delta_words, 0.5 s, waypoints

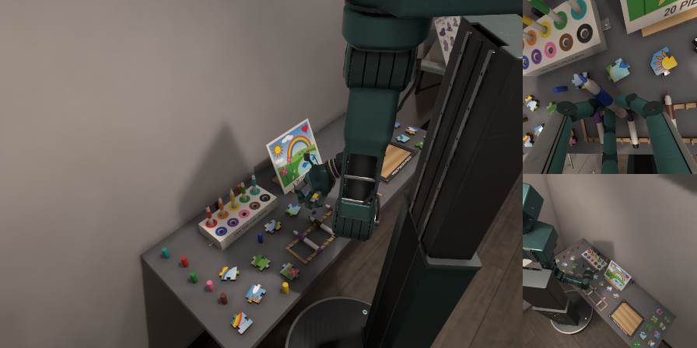R 97 772 775, -38 92 10, 92 38 0, 14, tips 0 -14 152, 16 9 153, -11 6 151. Base. Camera 873, -4 64 77, 100 7 0

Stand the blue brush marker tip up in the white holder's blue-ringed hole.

R left 173 up 19 near 44 tipaway 17 ccw 10 tipleft 29 close 14t500507497i483493491m509499496 B500500500
